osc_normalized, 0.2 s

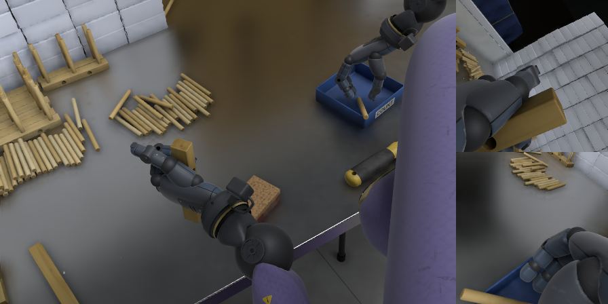R 272 -523 806, -6 34 -94, 98 -18 -13, 26, tips 17 19 105, 26 61 106, 7 61 106. L 498 -160 1008, 33 -92 22, -94 -30 16, 0, tips 59 -81 67, 26 -25 63, 7 -25 63. Camera 247 283 1515, 25 -63 -74, -96 -27 -10

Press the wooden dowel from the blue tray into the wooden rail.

[0.000, -0.011, -0.004, 0.016, -0.057, 0.148, 0.40, 0.000, 0.000, 0.000, 0.000, -0.007, -0.006, 0.000, -0.011, -0.002, 0.000, 0.000, 0.000, 0.000, 0.000, 0.000, 1.00, 0.000, 0.000, 0.000, 0.000, 0.000, 0.000, 0.000, 0.000, 0.000]
